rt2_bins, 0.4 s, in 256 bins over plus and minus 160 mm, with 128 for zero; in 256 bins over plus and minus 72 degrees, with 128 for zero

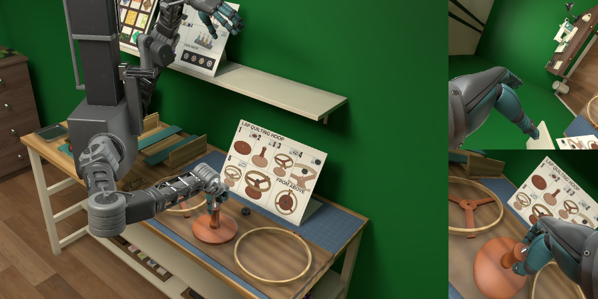R 424 -187 122, 0 -1 -100, 37 93 -1, 34, tips 15 13 124, 15 80 126, 7 44 74, -10 41 66. L 436 -115 733, 56 4 -83, -58 73 -36, 96, tips 15 12 123, 21 -106 124, 4 -106 125, -13 -107 122. Base. Camera 520 -1416 1098, -5 86 -51, 100 7 3

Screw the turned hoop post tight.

0 128 128 128 128 128 201 166 128 128 128 128 128 128 128 128 128 128 128 128 128 128 128 128 128 128 0 128 128 128 128 128 128 128 128 128 128 128 128 128 128 128
